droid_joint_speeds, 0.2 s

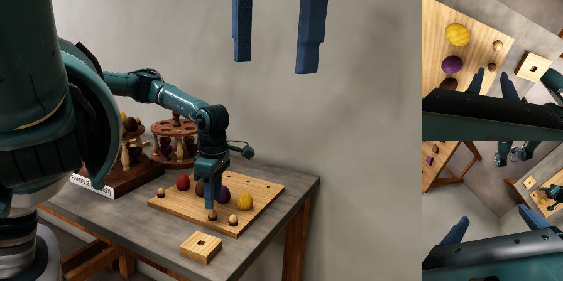R joints 6 134 27 111 -37 98 -146, 298 -291 456, 0 0 -100, 0 100 0, 110. L joints 77 27 -93 106 -104 85 30, 400 64 74, 0 0 -100, -77 -64 0, 36. Torso joints 457. Base. Camera 67 -613 492, 41 85 -33, 90 -44 -1

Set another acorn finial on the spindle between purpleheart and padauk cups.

[0.00, 0.00, 0.00, 0.00, 0.00, 0.00, 0.00, 0.00, -0.06, 0.00, -0.08, -0.03, -0.08, -0.10, 0.00, 0.67, -0.001, 0.000, 0.000, 0.00]
